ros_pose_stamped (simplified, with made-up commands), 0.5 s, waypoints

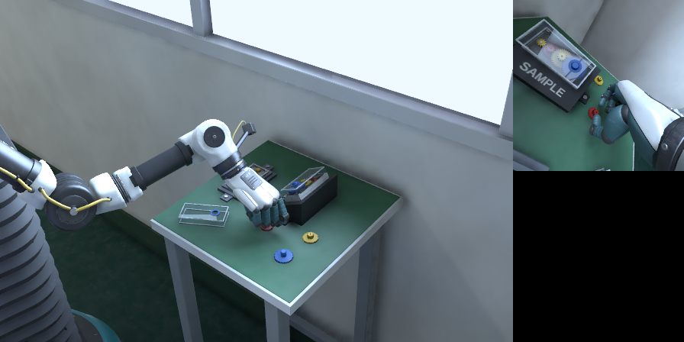R 551 -452 814, 2 -6 -100, 33 -94 7, 9, tips 18 30 107, 18 64 107, 6 43 74, -10 40 66, -22 39 60. Base. Camera 27 -1250 1649, 43 68 -59, 82 -57 -5
pose: {position: {x: 0.5507, y: -0.4520, z: 0.8136}, orientation: {x: 0.985, y: 0.167, z: 0.006, w: 0.033}}
gripper: {position: 0.0088}
thumb: {thumb_x: 0.0177, thumb_y: 0.0300, thumb_z: 0.1066}
index: {index_x: 0.0179, index_y: 0.0642, index_z: 0.1075}
middle: {middle_x: 0.0064, middle_y: 0.0434, middle_z: 0.0743}
ring: {ring_x: -0.0100, ring_y: 0.0402, ring_z: 0.0661}
little: {little_x: -0.0215, little_y: 0.0394, little_z: 0.0596}
base: {forward: 0.0000, left: 0.0000, turn_left: 0.000}

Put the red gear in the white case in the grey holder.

pose: {position: {x: 0.5508, y: -0.4519, z: 0.8038}, orientation: {x: 0.985, y: 0.167, z: 0.007, w: 0.033}}
gripper: {position: 0.0089}
thumb: {thumb_x: 0.0177, thumb_y: 0.0299, thumb_z: 0.1066}
index: {index_x: 0.0176, index_y: 0.0646, index_z: 0.1079}
middle: {middle_x: 0.0063, middle_y: 0.0442, middle_z: 0.0745}
ring: {ring_x: -0.0099, ring_y: 0.0402, ring_z: 0.0661}
little: {little_x: -0.0210, little_y: 0.0396, little_z: 0.0597}
base: {forward: 0.0001, left: 0.0001, turn_left: 0.000}
